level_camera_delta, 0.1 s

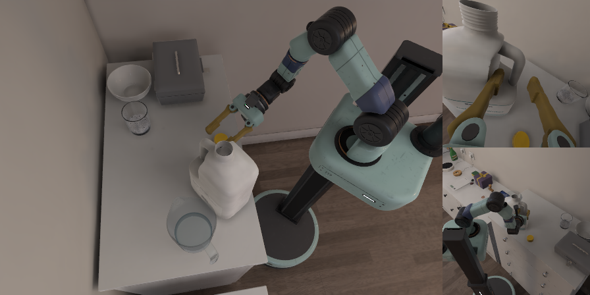R 20 644 390, -73 34 -59, -62 0 78, 46. Camera 832, 4 87 49, 100 -4 0

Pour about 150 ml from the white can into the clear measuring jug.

R484507487500500500500
